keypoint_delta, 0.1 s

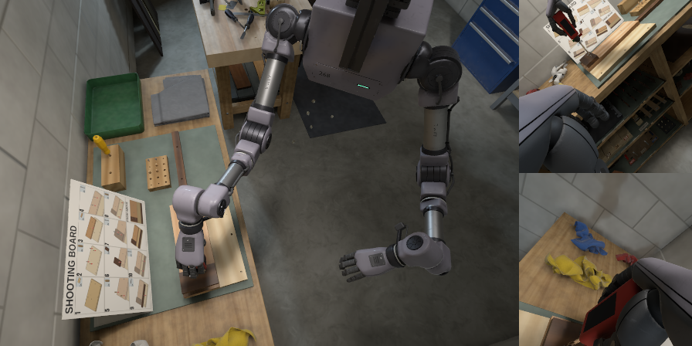R -156 887 200, -2 100 -3, -1 -3 -100, 35, tips 8 23 123, 23 72 125, 5 75 126, -13 75 122, -32 68 110. L 343 947 208, 0 100 0, 100 0 8, 88, tips 15 5 124, 25 -98 126, 5 -98 125, -15 -99 122, -38 -94 107. Base. Camera 1109, 2 87 49, 100 -2 0

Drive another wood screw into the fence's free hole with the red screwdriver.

R501514503502498489502500518t509534489i498480494m500486496r500494499l500501500 L501500501505500501496500500t501499500i500501500m500500500r500500500l499497499 B500500500
